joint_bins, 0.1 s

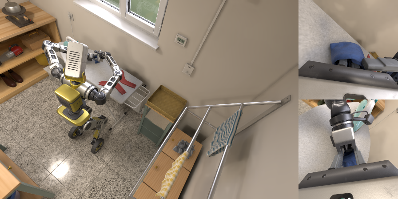R joints 90 -4 -89 57 -59 46 -84, 501 229 963, 0 80 -60, 73 41 55, 33. L joints -58 119 36 108 164 0 164, 544 223 912, 69 -54 -48, -10 -73 68, 8. Torso joints 329. Base. Camera -514 -780 2195, 58 16 -80, 48 -86 18

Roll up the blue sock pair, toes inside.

127 125 128 125 128 128 127 77 128 128 128 128 128 128 128 21 128 128 128 128
